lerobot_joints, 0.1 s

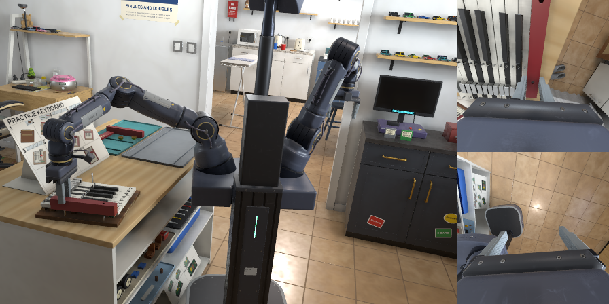R joints 32 -9 2 104 -18 76 -27, 285 -425 1109, 0 0 -100, 0 -100 0, 110. L joints 101 47 -61 66 58 78 105, -269 633 931, 0 0 -100, -99 15 0, 24. Torso joints 536. Base. Camera -1402 216 1544, 93 -8 -35, -5 -100 8
{"right_j1.pos": 31.9, "right_j2.pos": -8.9, "right_j3.pos": 2.0, "right_j4.pos": 103.8, "right_j5.pos": -17.5, "right_j6.pos": 75.5, "right_j7.pos": -26.9, "right_grip.pos": 100, "left_j1.pos": 101.2, "left_j2.pos": 47.4, "left_j3.pos": -60.5, "left_j4.pos": 66.2, "left_j5.pos": 58.5, "left_j6.pos": 78.1, "left_j7.pos": 104.7, "left_grip.pos": 22, "t1.pos": 535.7, "forward.pos": 0.0, "left.pos": 0.0, "turn_left.pos": 0.0}

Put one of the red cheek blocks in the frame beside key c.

{"right_j1.pos": 31.9, "right_j2.pos": -8.9, "right_j3.pos": 2.0, "right_j4.pos": 103.8, "right_j5.pos": -17.5, "right_j6.pos": 75.5, "right_j7.pos": -26.9, "right_grip.pos": 100, "left_j1.pos": 101.2, "left_j2.pos": 47.9, "left_j3.pos": -60.2, "left_j4.pos": 66.3, "left_j5.pos": 58.7, "left_j6.pos": 77.5, "left_j7.pos": 104.6, "left_grip.pos": 0, "t1.pos": 535.7, "forward.pos": -0.2, "left.pos": 0.0, "turn_left.pos": 0.0}
